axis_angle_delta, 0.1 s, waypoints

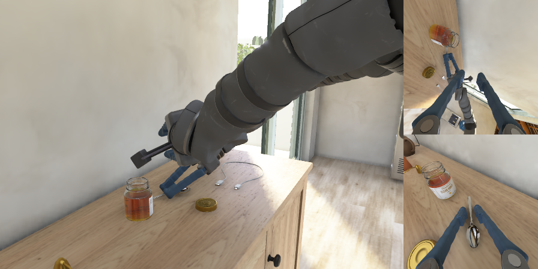R 574 -438 19, 80 19 -57, 23 -97 0, 20. L 582 -258 217, 12 -93 -34, 22 -31 92, 32. Camera 649 480 445, -18 -95 -27, -98 18 0

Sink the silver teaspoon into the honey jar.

right position: 0.1 0.0 -0.2; rotation: -0.16 0.82 -0.54 0.2; gripper: 1.0
left position: -0.1 0.0 0.1; rotation: -0.39 -0.80 -0.46 0.4
